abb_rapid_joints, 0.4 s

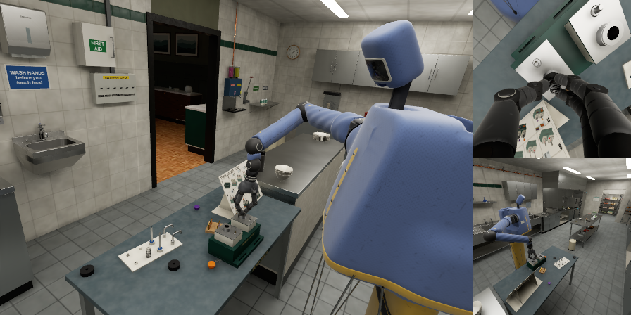R joints 93 65 -118 127 -63 -16 115, 558 -356 183, 9 7 -99, 84 54 11, 8, tips 0 -15 176, 15 14 178, -15 16 177. Torso joints 914. Base. Camera 250 842 921, 28 -90 -34, -94 -32 8
MoveAbsJ [93.3,64.5,-117.9,126.8,-62.9,-16.1,115.1], vmax, fine, tool0;
g_MoveTo 7.8;
Set_thumb [0.0,-15.4,175.9];
Set_index [15.2,13.6,177.5];
Set_middle [-15.2,16.3,177.4];
Set_torso [914.5];
Set_base [0.0,0.0,0.0];

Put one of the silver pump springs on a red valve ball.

MoveAbsJ [92.8,64.5,-118.0,126.6,-62.5,-16.6,114.8], vmax, fine, tool0;
g_MoveTo 0.0;
Set_thumb [0.0,-2.6,171.2];
Set_index [15.2,7.7,175.3];
Set_middle [-15.2,2.0,172.1];
